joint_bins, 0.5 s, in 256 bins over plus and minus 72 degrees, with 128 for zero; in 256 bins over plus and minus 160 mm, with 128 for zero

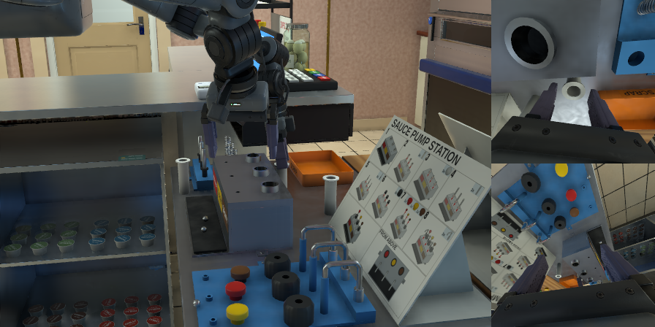R joints 32 86 -44 124 -66 3 53, 361 -341 280, 11 35 -93, -95 30 0, 94. L joints 59 25 -83 72 -65 -29 113, 540 132 100, 16 -4 -99, 27 96 0, 55. Torso joints 579. Base. Camera 217 -1286 561, 15 94 -31, 99 -16 -2

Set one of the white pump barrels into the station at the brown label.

128 128 128 128 128 128 128 255 127 128 128 127 129 128 127 92 128 128 128 128
